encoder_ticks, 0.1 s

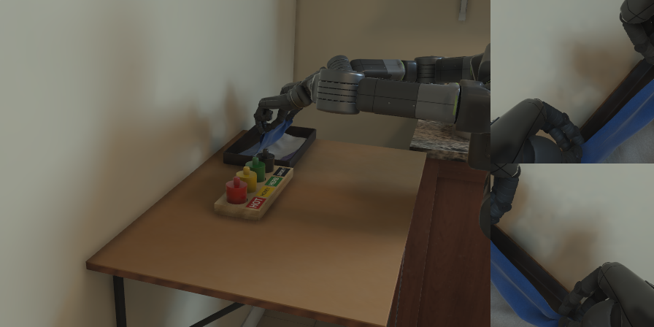R joints 70 47 -70 92 -140 49 -137, 635 -226 987, 32 2 -95, 93 19 32, 0, tips 17 38 123, 24 51 125, 3 44 123, -10 43 56, -22 42 51. L joints 94 9 -103 79 38 -59 78, 628 -48 995, 33 2 -94, -93 21 -32, 0, tips 17 -47 121, 24 -58 125, 5 -54 124, -10 -43 56, -22 -42 51. Torso joints 321. Base. Camera 35 1496 1531, 36 -86 -36, -92 -40 1
2847,2588,1246,3100,450,2609,486,0,17,38,123,24,51,125,3,44,123,-10,43,56,-22,42,51,3113,2150,874,2943,2477,1371,2936,0,17,-47,121,24,-58,125,5,-54,124,-10,-43,56,-22,-42,51,321,0,0,2048

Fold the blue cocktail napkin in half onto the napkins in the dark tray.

2853,2591,1238,3108,480,2636,475,0,17,54,116,21,42,121,5,40,120,-10,43,57,-21,41,51,3108,2153,880,2947,2513,1365,2918,0,18,-58,116,22,-48,121,5,-48,121,-10,-43,56,-22,-42,51,321,0,0,2048
